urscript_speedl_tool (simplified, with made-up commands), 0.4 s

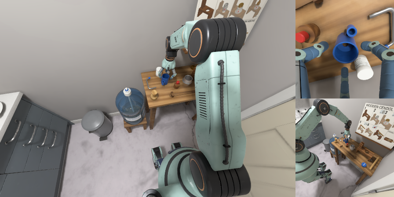R 142 596 561, 0 100 -1, -78 0 63, 74, tips 0 -45 147, 39 23 147, -39 22 147. Base. Camera 685, 0 86 51, 100 0 0

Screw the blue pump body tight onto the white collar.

speedl(in_tool([0.000, 0.000, 0.026, 0.00, 0.00, 0.00]), a=5)
rq_move(122)
set_thumb([0.000, 0.000, 0.000])
set_index([0.000, 0.000, 0.000])
set_middle([0.000, 0.000, 0.000])
set_base([0.000, 0.000, 0.000])
